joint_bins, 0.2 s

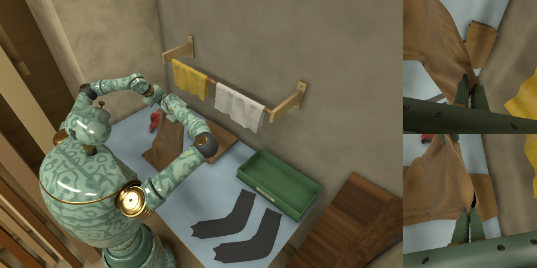R joints 122 21 -98 99 -117 79 -29, 535 -3 342, 50 24 -83, 87 -9 49, 5. L joints 107 44 -81 104 -118 87 -63, 547 137 340, 44 -34 -83, 86 -8 50, 6. Torso joints 351. Base. Camera -117 -703 1158, 53 47 -70, 64 -77 -2

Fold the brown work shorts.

139 130 134 139 133 138 133 0 139 134 133 142 131 139 133 9 128 128 128 128
